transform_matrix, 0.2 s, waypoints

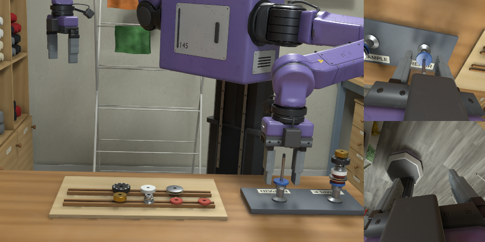R 362 -340 219, 0 0 -100, 0 -100 0, 94. L 365 442 65, 0 0 -100, 73 -68 0, 48. Base. Camera 1221 926 420, -72 -65 -25, -68 73 5
right matrix: 1.000 0.000 0.001 0.362 0.000 -1.000 0.000 -0.340 0.001 0.000 -1.000 0.219; gripper: 0.094
left matrix: 0.683 0.730 0.002 0.365 0.730 -0.683 0.000 0.442 0.001 0.001 -1.000 0.065; gripper: 0.048
base: 0.000 0.000 0.000

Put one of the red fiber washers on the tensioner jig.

left matrix: 0.683 0.731 0.001 0.365 0.731 -0.683 0.000 0.443 0.001 0.001 -1.000 0.071
